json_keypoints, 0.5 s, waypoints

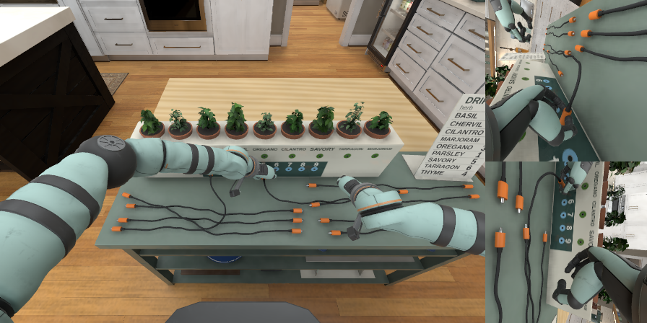R 444 -316 897, 29 -57 -77, 89 45 0, 8, tips 15 25 90, 15 54 91, 6 36 62. L 552 -72 822, 46 1 -89, -2 100 0, 1, tips 14 -30 90, 15 -50 91, 5 -38 52. Base. Head 0 45. Camera 117 -2 1411, 65 0 -76, 0 -100 0
{"right": {"points": [409.8, -246.9, 989.3, 432.1, -322.0, 897.5, 456.8, -309.7, 897.5], "thumb": [15.1, 24.8, 90.0], "index": [14.9, 53.8, 91.3], "middle": [5.5, 36.1, 62.4]}, "left": {"points": [496.8, -73.5, 928.0, 552.2, -61.3, 821.7, 552.7, -82.7, 821.7], "thumb": [14.5, -29.6, 89.7], "index": [15.2, -49.8, 91.1], "middle": [5.4, -37.6, 52.5]}, "base": [0.0, 0.0, 0.000], "head": [0.000, 0.778]}

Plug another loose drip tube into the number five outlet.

{"right": {"points": [410.3, -246.6, 990.0, 432.8, -321.7, 898.2, 457.2, -309.4, 898.2], "thumb": [15.0, 24.7, 90.0], "index": [15.0, 53.1, 91.0], "middle": [5.5, 36.2, 61.7]}, "left": {"points": [496.0, -73.4, 927.7, 551.1, -61.7, 821.3, 551.6, -82.0, 821.3], "thumb": [15.3, -35.8, 86.6], "index": [16.4, -41.8, 87.1], "middle": [5.4, -37.1, 52.6]}}
